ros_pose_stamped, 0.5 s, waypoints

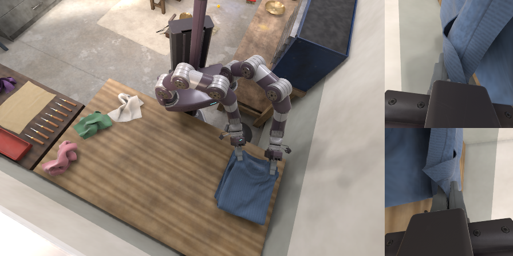R 508 105 925, 92 -14 -36, 36 -4 93, 7. L 632 248 927, 85 -39 -37, -33 16 -93, 9. Base. Camera 596 -271 1884, -33 17 -93, 30 95 7
right_pose: {position: {x: 0.5082, y: 0.1053, z: 0.9254}, orientation: {x: 0.623, y: 0.541, z: 0.364, w: 0.431}}
right_gripper: {position: 0.0073}
left_pose: {position: {x: 0.6323, y: 0.2479, z: 0.9274}, orientation: {x: -0.443, y: 0.698, z: -0.473, w: 0.306}}
left_gripper: {position: 0.0091}
base: {forward: 0.0000, left: 0.0000, turn_left: 0.000}

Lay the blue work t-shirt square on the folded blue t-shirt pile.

right_pose: {position: {x: 0.4739, y: 0.1341, z: 0.8842}, orientation: {x: 0.644, y: 0.547, z: 0.340, w: 0.414}}
right_gripper: {position: 0.0047}
left_pose: {position: {x: 0.5985, y: 0.2786, z: 0.8865}, orientation: {x: -0.437, y: 0.723, z: -0.455, w: 0.282}}
left_gripper: {position: 0.0060}
base: {forward: 0.0002, left: 0.0000, turn_left: 0.001}
